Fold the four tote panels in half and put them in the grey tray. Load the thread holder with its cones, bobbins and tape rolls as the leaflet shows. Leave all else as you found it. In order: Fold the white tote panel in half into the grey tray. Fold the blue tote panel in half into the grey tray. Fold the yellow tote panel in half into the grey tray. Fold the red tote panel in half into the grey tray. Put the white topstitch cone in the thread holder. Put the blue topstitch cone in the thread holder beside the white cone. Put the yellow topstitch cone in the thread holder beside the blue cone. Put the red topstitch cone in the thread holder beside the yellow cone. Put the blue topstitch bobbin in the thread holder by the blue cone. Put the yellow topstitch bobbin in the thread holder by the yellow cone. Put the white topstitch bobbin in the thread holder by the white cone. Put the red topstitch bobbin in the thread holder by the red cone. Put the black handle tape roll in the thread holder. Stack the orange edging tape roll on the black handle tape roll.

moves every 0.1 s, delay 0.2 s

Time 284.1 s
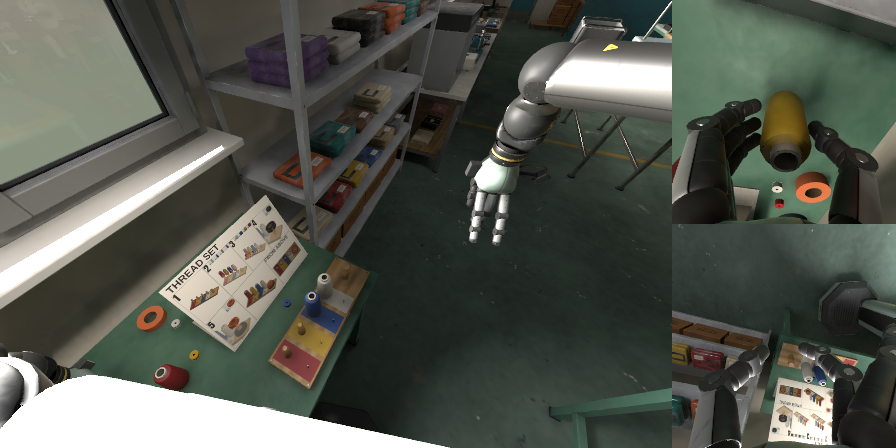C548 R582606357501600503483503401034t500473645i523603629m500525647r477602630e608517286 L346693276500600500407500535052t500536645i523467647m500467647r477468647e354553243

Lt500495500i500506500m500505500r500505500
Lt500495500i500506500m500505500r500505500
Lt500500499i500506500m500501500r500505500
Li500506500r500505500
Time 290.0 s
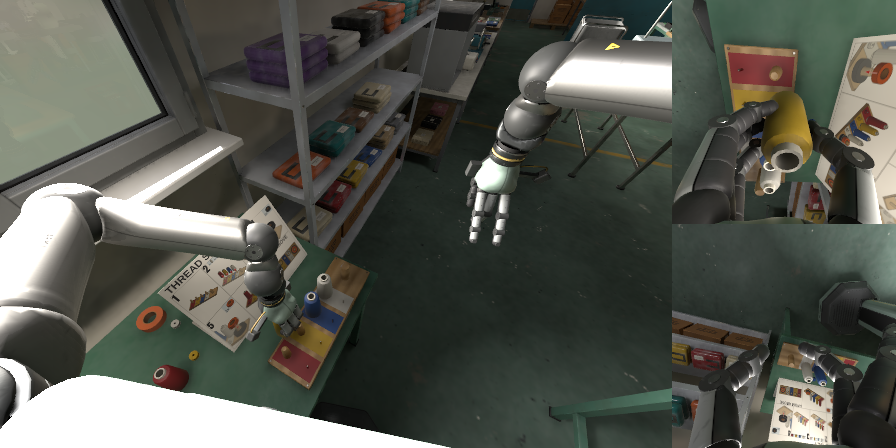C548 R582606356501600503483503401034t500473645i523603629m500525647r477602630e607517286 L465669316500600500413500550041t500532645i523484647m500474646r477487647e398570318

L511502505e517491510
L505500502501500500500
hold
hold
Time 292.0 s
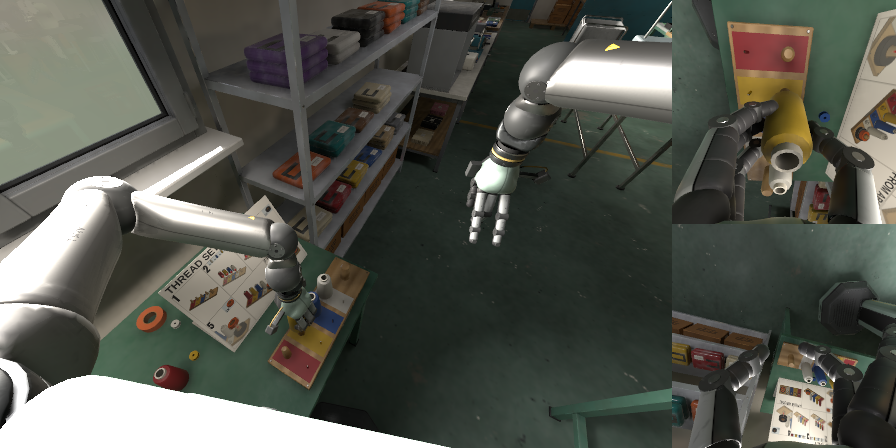C548 R582606356501600503483503401034t500473645i523603629m500525647r477602630e608517286 L471673319500600500414500551041t500532645i523484647m500474646r477487647e404571321

L500505499
L500504499
L500504498
L500505498
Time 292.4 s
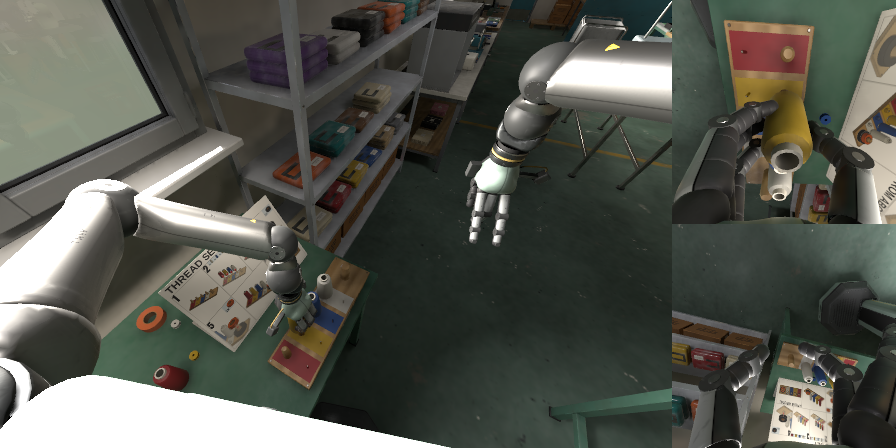C548 R582606356501600503483503401034t500473645i523603629m500525647r477602630e608517286 L471676319500600500414500551041t500532645i523484647m500474646r477487647e405572321

L500505499
L500504500
L500504499
L500505499
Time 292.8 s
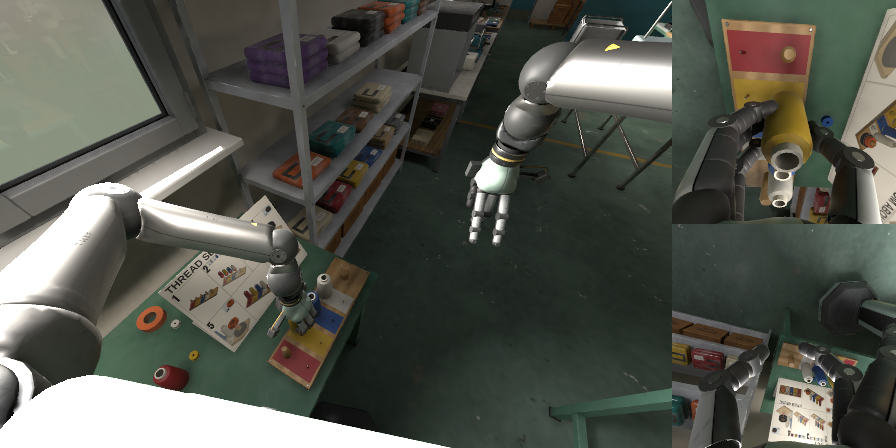C548 R582606356501600503483503401034t500473645i523603629m500525647r477602630e608517286 L471678319500600500414500551041t500532645i523484647m500474646r477487647e405574321

L500505499
L500504498
L499504498
L499505499
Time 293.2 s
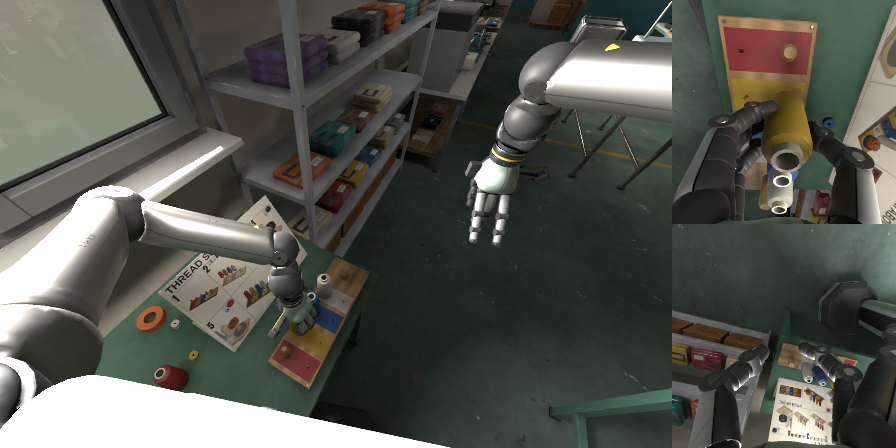C548 R582606356501600503483503401034t500473645i523603629m500525647r477602630e608517286 L471681319500600500414500551041t500532645i523484647m500474646r477487647e406575321

L500505499
L500504499
L500504499
L499505499
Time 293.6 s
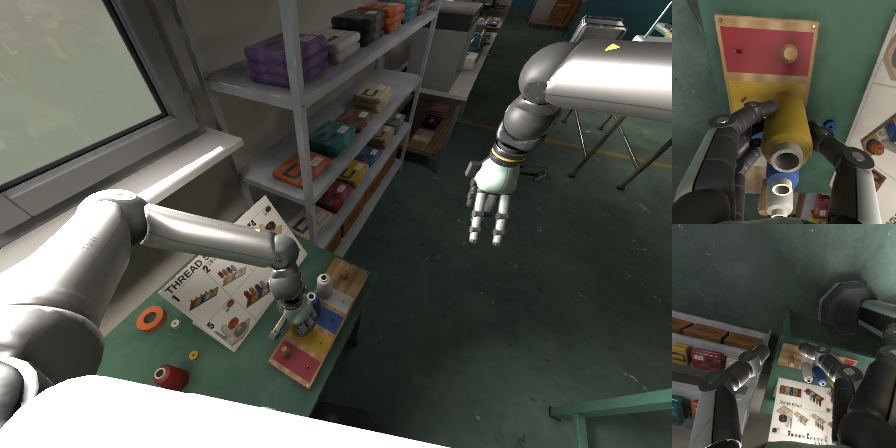C548 R582606356501600503483503401034t500473645i523603629m500525647r477602630e608517286 L471683319500600500414500551041t500532645i523484647m500474646r477487647e406576320

L499505499
L500505499
L500504499
L500504499
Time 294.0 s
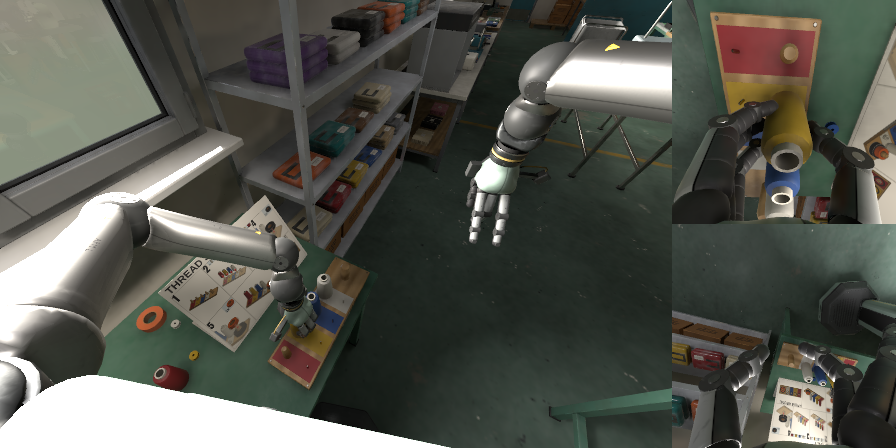C548 R582606356501600503483503401034t500473645i523603629m500525647r477602630e608517286 L471686319500600500414500551041t500532645i523484647m500474646r477487647e406578320

L500504499
L500505499r500508497
L500505499
L500499499
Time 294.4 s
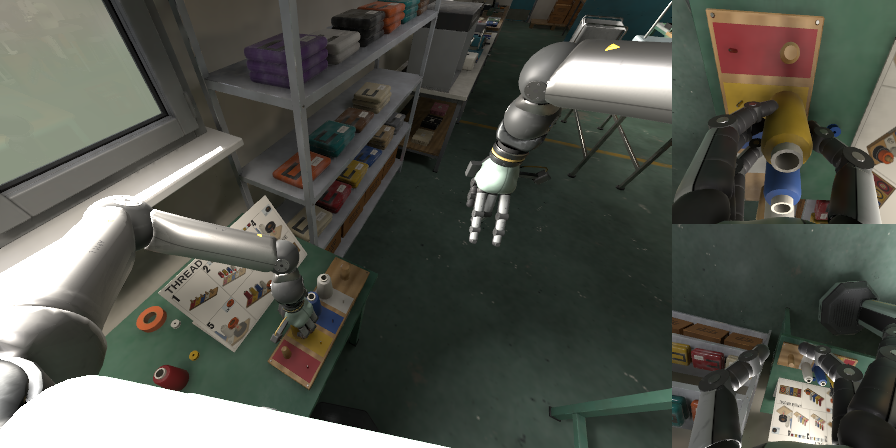C548 R582606356501600503483503401034t500473645i523603629m500525647r477602630e608517286 L471688319500600500414500551041t500532645i523484647m500474646r477487647e407579320

hold
hold
hold
hold
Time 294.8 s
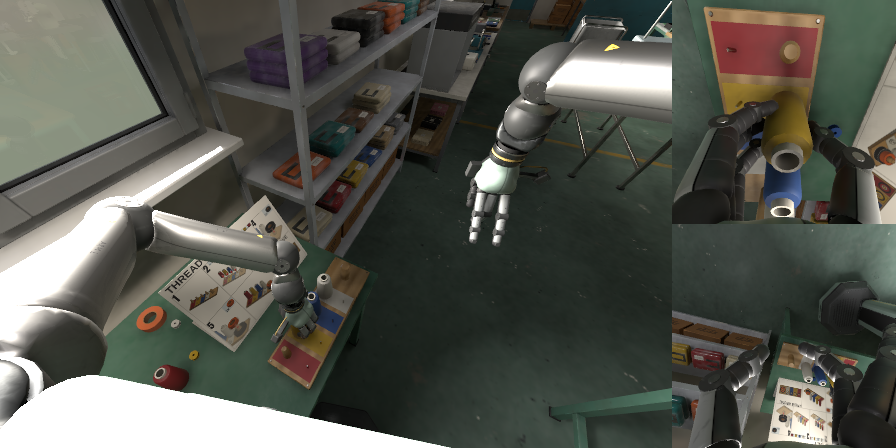C548 R582606356501600503483503401034t500473645i523603629m500525647r477602630e607517286 L471688319500600500414500551040t500532645i523485647m500474646r477487646e407579320

hold
Lt500486497i500508498r500507497
Lt500493499i500504499m500504499r500503499
Lt500501500i500501500m500499500r500500501
Li500499500r500499500
Lm500499500
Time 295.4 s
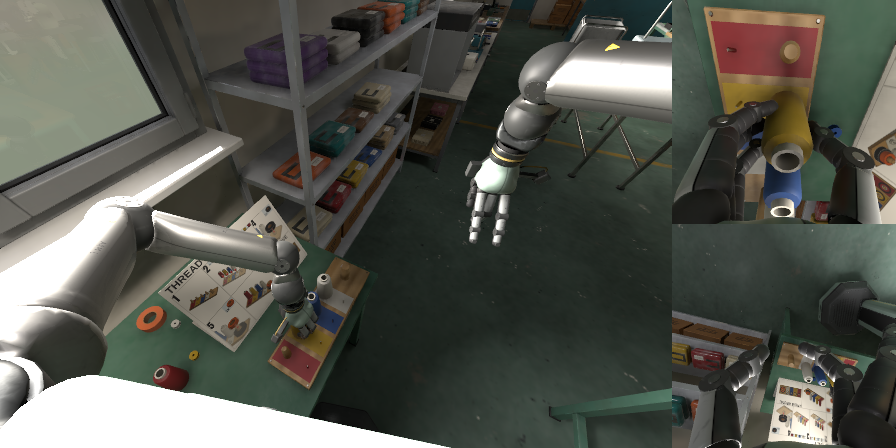C548 R582606356501600503483503401034t500473645i523603629m500525647r477602630e608517286 L471688319500600500414500551042t500533645i523484647m500473646r477486647e407579320

L499500498t500501500i500499500m500499500r500499500
Li500498500m500498500r500498500
Lt500505500i500493500m500495500r500493500
Lt500510500i500487499m500492500r500487499
Lt500512500i500481499m500489500r500477499
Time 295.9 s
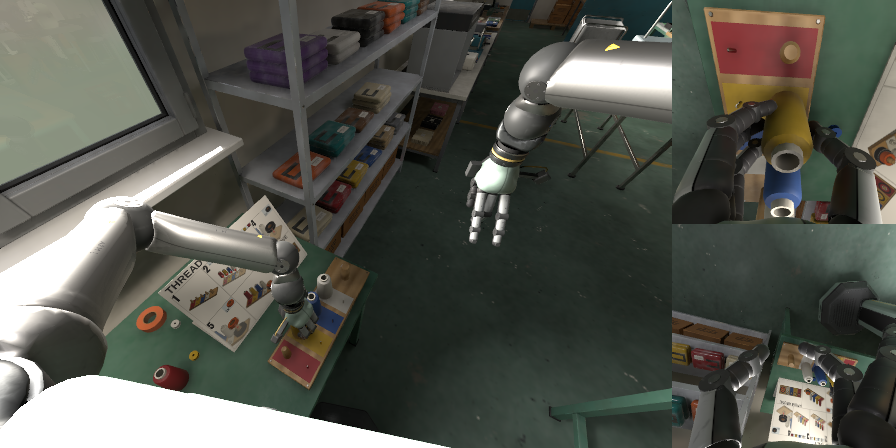C548 R582606356501600503483503401034t500473645i523603629m500525647r477602630e607517286 L471688319500600500414500551045t500535645i523482647m500471646r477485647e407579320

Lt500512500i500480499m500488500r500479500
Lt500512500i500483500m500488500r500481500
Lt500507500i500489500m500492500
Lm500497500r500494500
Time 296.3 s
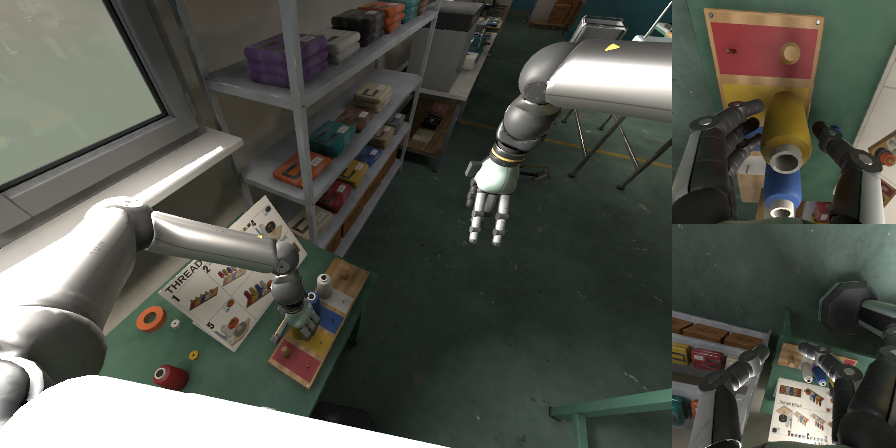C548 R582606356501600503483503401034t500473645i523603629m500525647r477602630e608517286 L471688319500600500414500551068t500546645i523463646m500460647r477463646e407579320

Lt500500499
Lt500499500
Lt500498500
Lt500497500
Lt500497500
L500495499t500497500
L500488499500501501500
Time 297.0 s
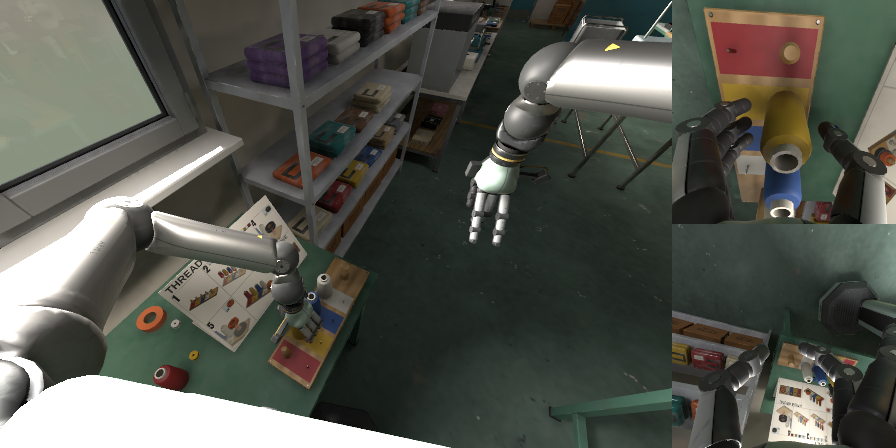C548 R582606356501600503483503401034t500473645i523603629m500525647r477602630e607517286 L471688319500600500414500551077t500549645i523455647m500455647r477456646e407579320

L500479500
L500471500
L497465498
L493461495
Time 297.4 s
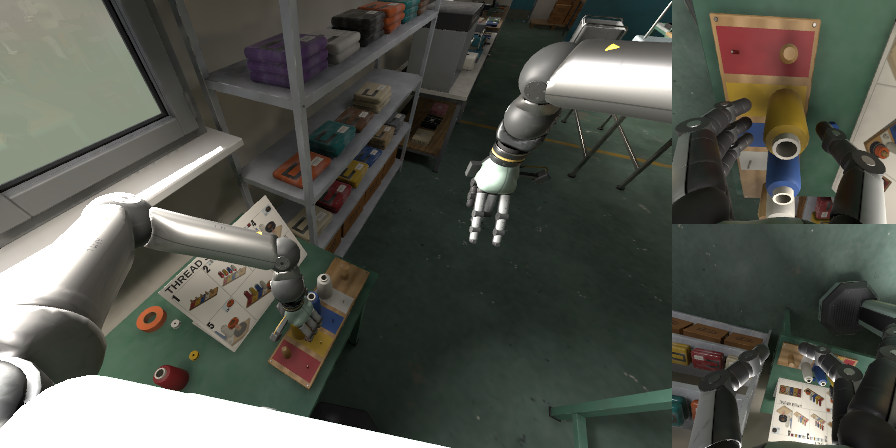C548 R582606356501600503483503401034t500473645i523603629m500525647r477602630e607517286 L471682319500600500414500552075t500547645i523455647m500455647r477456646e406575321

L487468492
L481482489500499500500
L474492484e477492488
L467494480500499500500e470492482
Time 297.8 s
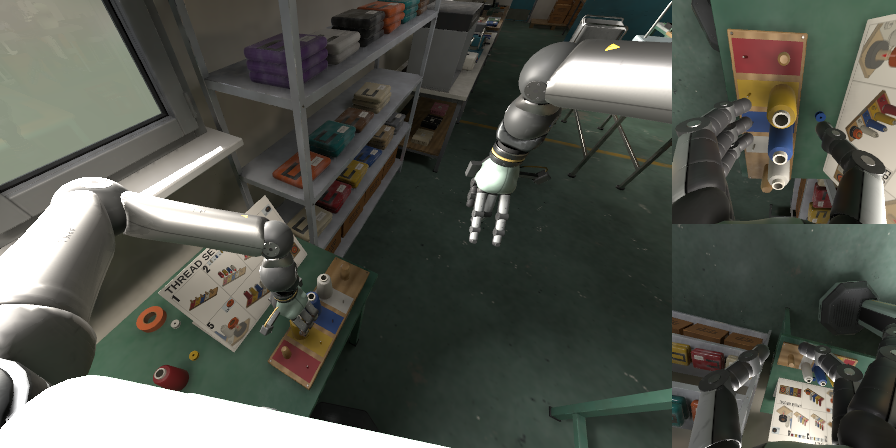C548 R582606356501600503483503401034t500473645i523603629m500525647r477602630e607517286 L467668316500600500414500551074t500547645i523455647m500455647r477456646e398568319

L463495479500498500500e465493476
L459496477
L458497476
L458498477500499500500
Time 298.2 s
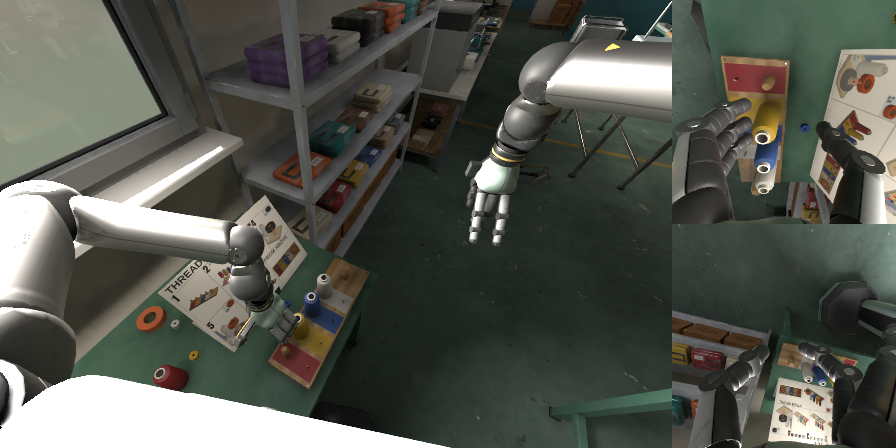C548 R582606356501600503483503401034t500473645i523603629m500525647r477602630e608517286 L452666308500600500413500549074t500547645i523455647m500455647r477456646e383565308

L459499480
L462499483499499501500
L462500484499498501500
L462501484500498500500
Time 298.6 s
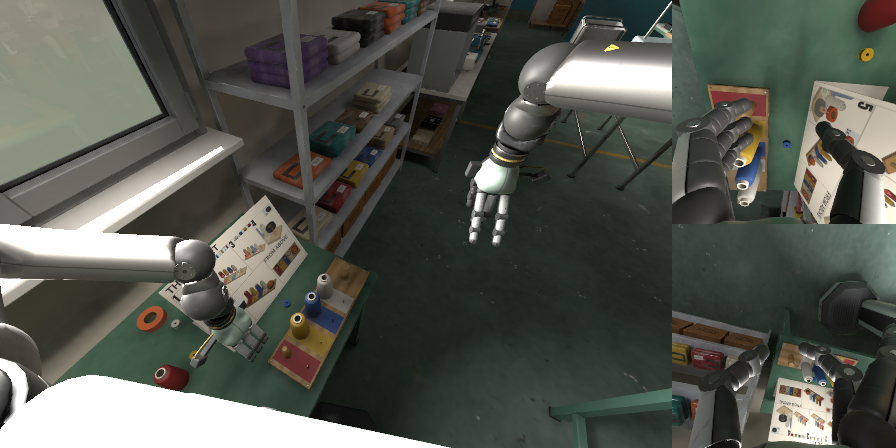C548 R582606356501600503483503401034t500473645i523603629m500525647r477602630e608517286 L434665300500600500412500548074t500547645i523455647m500455647r477456646e367562289

L461502485
L460502485500499500500
L460503486500498501500
L462504488
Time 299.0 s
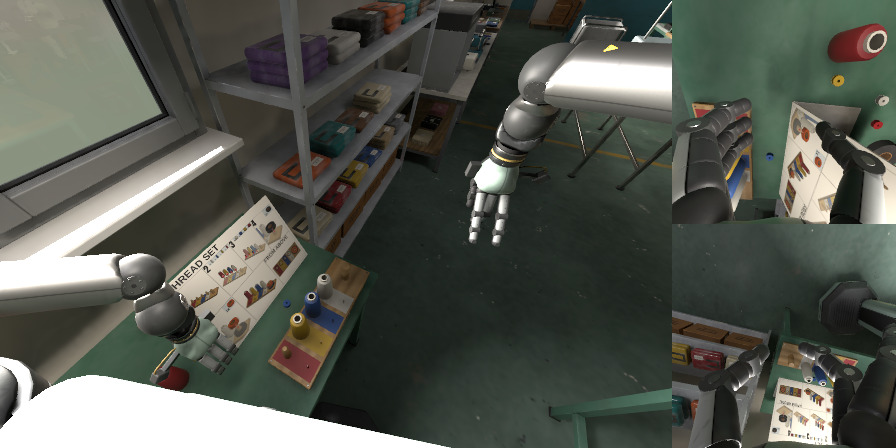C548 R582606356501600503483503401034t500473645i523603629m500525647r477602630e608517286 L417666293500600500411500546074t500547645i523455647m500455647r477456646e356557266

L463505489500499500500e495492458
L463506490
L463511491501499500500
L461518491
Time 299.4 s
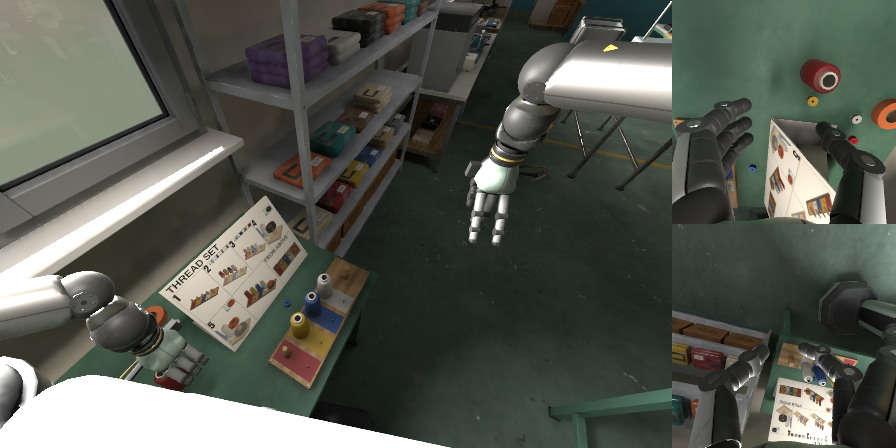C548 R582606357501600503483503401034t500473645i523603629m500525647r477602630e608517286 L400668289500600500410500545074t500547645i523455647m500455647r477455646e354553247

L470524493
L485528495
L495530498
L499531499
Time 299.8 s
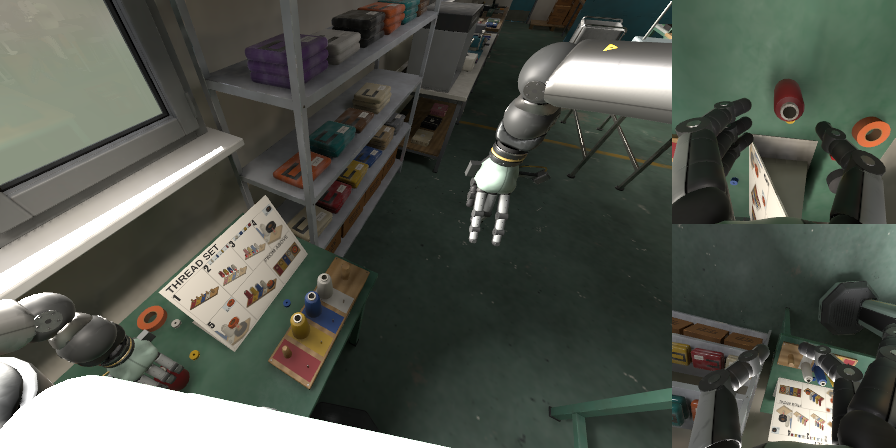C548 R582606357501600503483503401034t500473645i523603629m500525647r477602630e608517287 L385677286500600500410500544074t500547645i523455647m500455647r477456646e354552246

L501529499
L501523498
L501513498
L501504499
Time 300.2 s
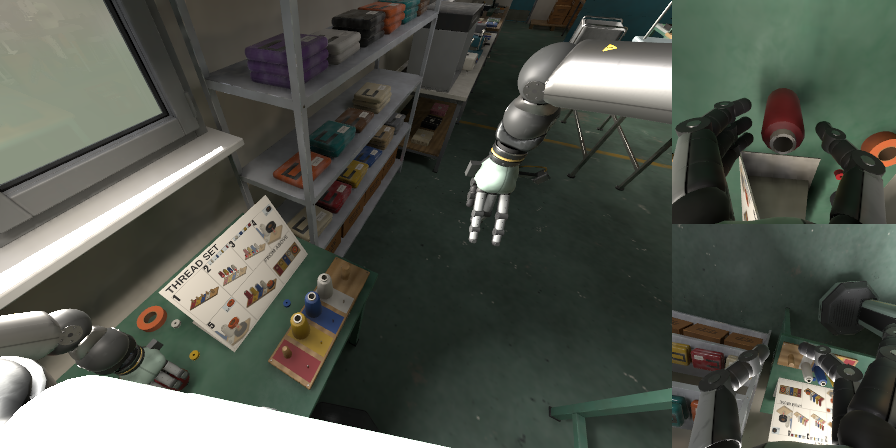C548 R582606357501600503483503401034t500473645i523603629m500525647r477602630e608517286 L385691286500600500410500544074t500547645i523455647m500455647r477455646e355556256

hold
hold
hold
hold
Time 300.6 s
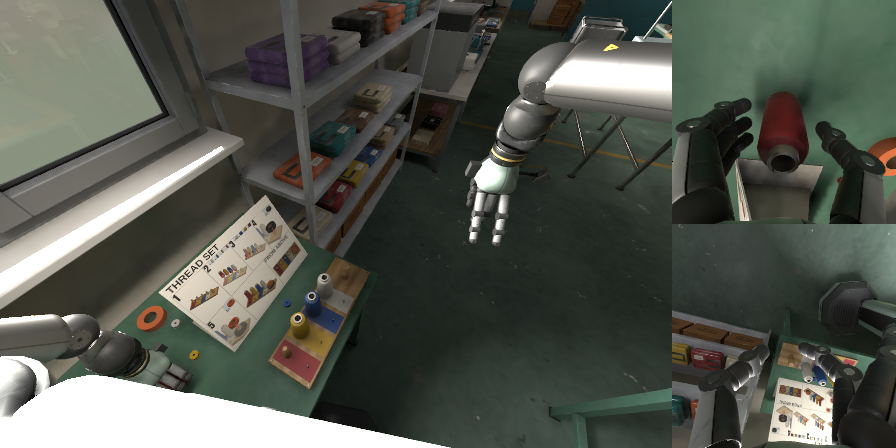C548 R582606357501600503483503401034t500473645i523603629m500525647r477602630e608517286 L384693286500600500410499544074t500547645i523455647m500455647r477455646e355557258

L501499499
hold
L502499499
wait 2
Li500501500r500501500
Lt500496500i500504500m500504500r500504500
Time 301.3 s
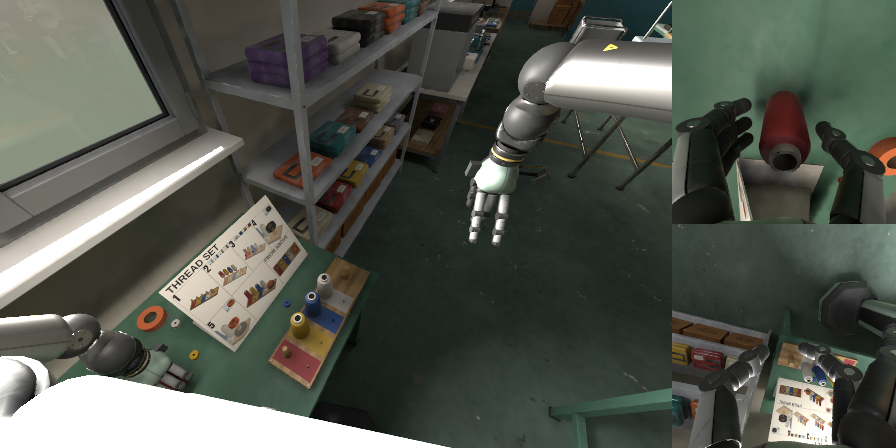C548 R582606357501600503483503401034t500473645i523603629m500525647r477602630e608517286 L385693286500600500410500544074t500547645i523455647m500455647r477456646e355557258

Lt500495500i500505500m500505500r500505500
Lt500495500i500505500m500505500r500505500
Lt500495500i500505500m500505500r500505500
Lt500495500i500505500m500505500r500505500
Lt500495500i500505500m500505500r500505500
Lt500495500i500505500m500505500r500505500
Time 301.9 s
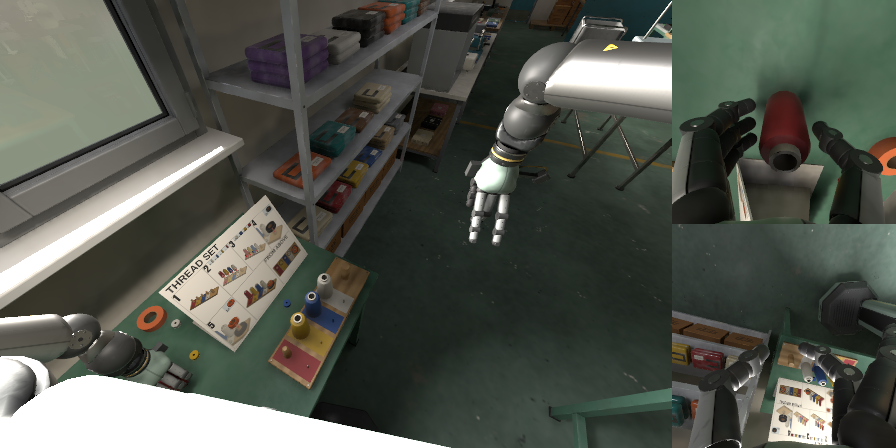C548 R582606357501600503483503401034t500473645i523603629m500525647r477602630e608517286 L385693286500600500410500544063t500542645i523461647m500460647r477461646e355557258

Lt500495500i500505500m500505500r500505500
Lt500495500i500505500m500505500r500505500
Lt500495500i500505500m500505500r500505500
Lt500495500i500505500m500505500r500505500
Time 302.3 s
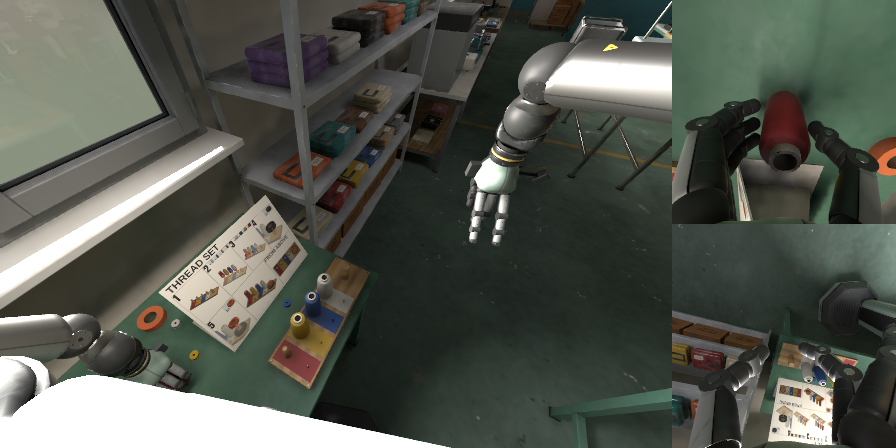C548 R582606357501600503483503401034t500473645i523603629m500525647r477602630e608517286 L385693286500600500410500544053t500537645i523467647m500466647r477467647e355557258

Lt500495500i500505500m500505500r500505500
Lt500495500i500505500m500505500r500505500
Lt500499500i500505500m500501500r500505500
Li500505500r500505500
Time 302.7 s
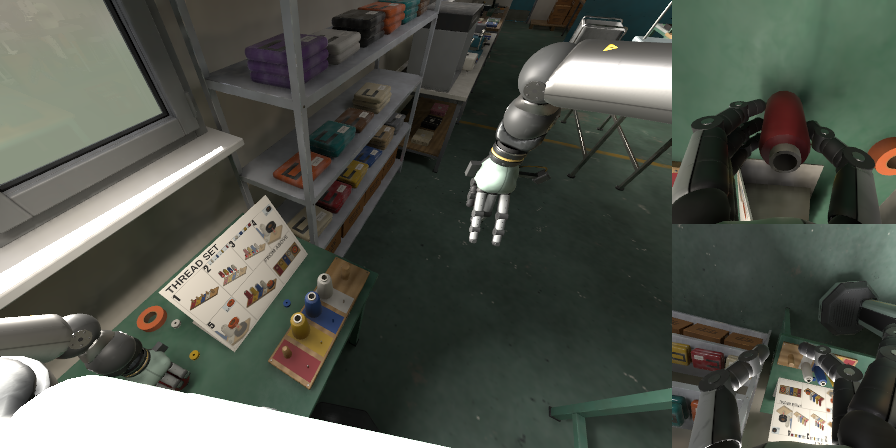C548 R582606357501600503483503401034t500473645i523603629m500525647r477602630e608517286 L385693286500600500410499544044t500532645i523472647m500471647r477472647e355557258

Lt500501500i500505500r500505500
Li500505500r500505500
Li500505500r500505500
Li500505500r500505500
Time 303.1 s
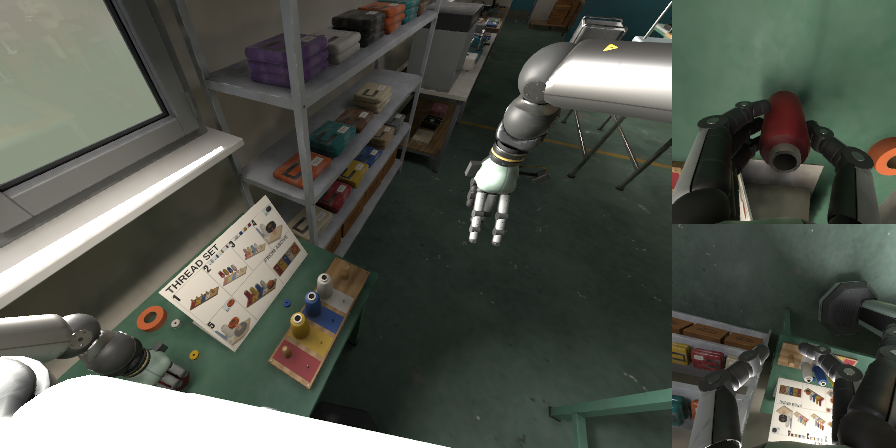C548 R582606357501600503483503401034t500473645i523603629m500525647r477602630e608517286 L385693286500600500410500544044t500532645i523478647m500470647r477478647e355557258

Li500505500r500505500
Li500505500r500505500
Lt500498500i500501500r500501500
L500499499t500491498i500502499m500504499r500502499
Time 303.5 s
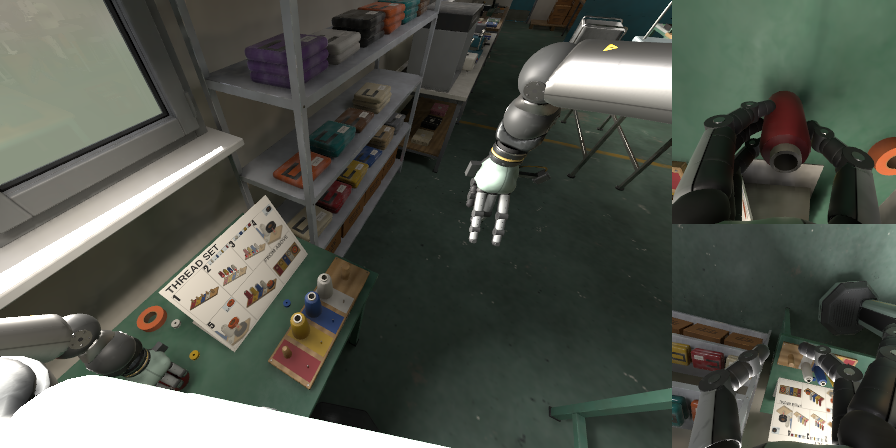C548 R582606357501600503483503401034t500473645i523603629m500525647r477602630e608517286 L385693286500600500410500544045t500533645i523483647m500471647r477483647e355557258

Lt500485497i500505498m500507499r500505498
Lt500483495i500507497m500508498r500507497
Lt500485496i500508497m500508498r500508497
Lt500485496i500509497m500510498r500509497
hold
